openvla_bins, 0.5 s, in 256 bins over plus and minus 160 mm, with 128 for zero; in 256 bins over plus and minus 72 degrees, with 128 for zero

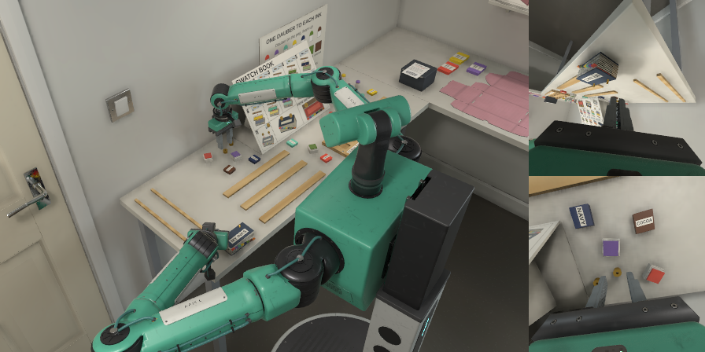R -149 -125 1920, 1 74 68, -68 50 -54, 36. L -150 170 1524, 8 -8 99, -100 -5 7, 4. Base. Camera 2055, 0 -74 -68

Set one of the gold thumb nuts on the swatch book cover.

127 146 144 128 128 128 85 128 128 128 128 128 128 16 128 128 128
